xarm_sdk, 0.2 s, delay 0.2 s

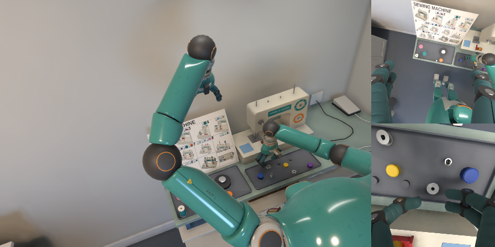R 507 -97 48, 1 0 -100, -17 99 0, 36, tips 0 -27 129, 12 26 131, -12 26 131. L 423 230 601, 27 6 -96, 14 -99 -3, 126, tips 0 75 145, 12 -74 147, -12 -74 147. Base. Camera -246 401 1136, 75 -13 -65, -30 -94 -17
right.set_servo_cartesian([506.8, -96.7, 48.5, -179.8, 0.7, -170.3])
right.set_gripper_position(245)
right.move_thumb(0.0, -27.1, 129.2)
right.move_index(11.5, 26.4, 130.7)
right.move_middle(-11.5, 26.2, 130.9)
left.set_servo_cartesian([423.4, 230.2, 601.1, -178.5, -16.2, 7.8])
left.set_gripper_position(850)
left.move_thumb(0.0, 75.1, 145.4)
left.move_index(11.5, -74.1, 146.5)
left.move_middle(-11.5, -74.1, 146.5)
base.move(0.0, 0.0, 0.0)

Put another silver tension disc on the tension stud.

right.set_servo_cartesian([505.6, -97.6, 46.5, -180.0, -0.3, -170.3])
right.set_gripper_position(248)
right.move_thumb(0.0, -27.3, 129.2)
right.move_index(11.5, 26.9, 130.6)
right.move_middle(-11.5, 25.5, 130.8)
left.set_servo_cartesian([423.3, 230.2, 601.2, -178.5, -16.2, 7.8])
